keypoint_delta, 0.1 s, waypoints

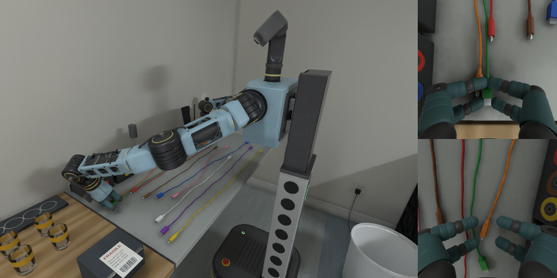R -20 545 1214, -3 100 -6, -87 1 49, 24, tips 19 -20 109, 19 20 109, -19 20 109, -19 -20 109. L -354 563 655, 21 92 34, 85 0 -53, 0, tips 18 6 110, 19 -7 110, -19 -13 109, -19 14 109. Base. Camera 566, 1 40 92, 100 -2 0

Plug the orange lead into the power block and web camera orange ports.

R500499499504501499496501503t500500500i500500500m500500500r500500500 L500500500504500499496500503t500501498i500501498m500503498r500496498 B501500500
